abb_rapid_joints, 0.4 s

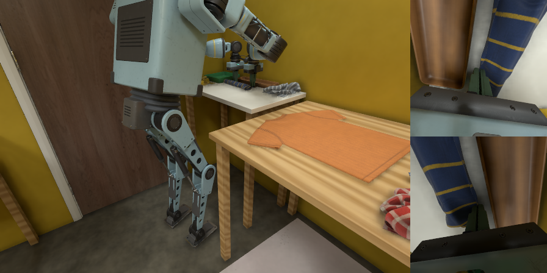R joints 73 17 -68 74 56 -90 -24, 528 -104 820, 0 0 -100, 96 -28 0, 2. L joints 73 2 -57 53 45 -91 -65, 569 53 818, 0 0 -100, -96 27 0, 2. Torso joints 475. Base. Camera -597 -796 1127, 63 63 -44, 69 -73 -6
T_ROB_R: MoveAbsJ [73.0,17.4,-67.7,74.1,56.4,-90.2,-23.6], vmax, fine, tool0;
T_ROB_R: g_MoveTo 1.8;
T_ROB_L: MoveAbsJ [73.2,1.9,-57.2,53.3,45.0,-90.8,-64.8], vmax, fine, tool0;
T_ROB_L: g_MoveTo 1.9;
Set_torso [475.5];
Set_base [0.0,0.0,0.0];

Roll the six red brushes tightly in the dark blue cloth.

T_ROB_R: MoveAbsJ [73.0,17.4,-67.8,74.1,56.3,-90.2,-23.7], vmax, fine, tool0;
T_ROB_R: g_MoveTo 12.8;
T_ROB_L: MoveAbsJ [73.2,1.8,-57.2,53.0,44.9,-90.7,-64.8], vmax, fine, tool0;
T_ROB_L: g_MoveTo 2.9;
Set_base [0.0,0.2,0.0];
